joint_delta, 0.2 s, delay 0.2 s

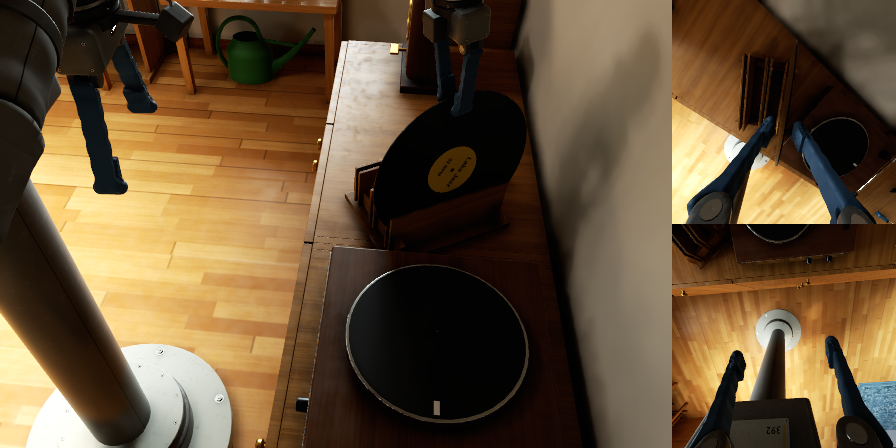R joints 107 33 -71 126 -108 129 -133, 327 -94 419, 0 0 -100, 9 -100 0, 124. L joints 98 21 -92 53 126 -107 -84, 718 188 304, 13 -1 -99, 49 -87 7, 26. Camera 618 -581 850, -7 67 -74, 99 11 0

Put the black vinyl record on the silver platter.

L500500500500500500500474
